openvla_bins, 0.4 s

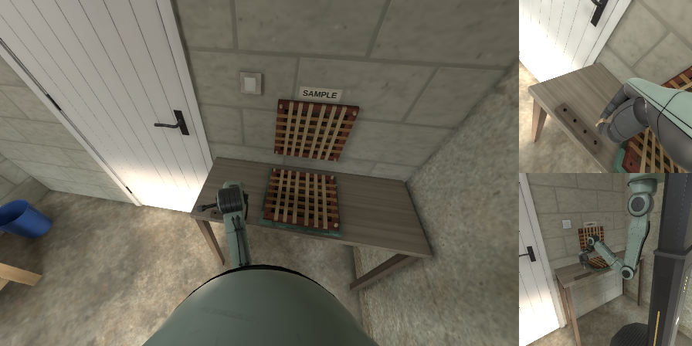R -111 129 804, -1 64 77, -7 -77 64, 0, tips 19 42 148, 22 69 150, 8 53 77, -14 51 68. Base. Head 1 49. Camera 796, 0 -66 -76

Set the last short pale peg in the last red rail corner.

206 135 127 128 151 153 0 128 128 128 128 128 128 128 128 128 128 129 127 128 128 128 128 128
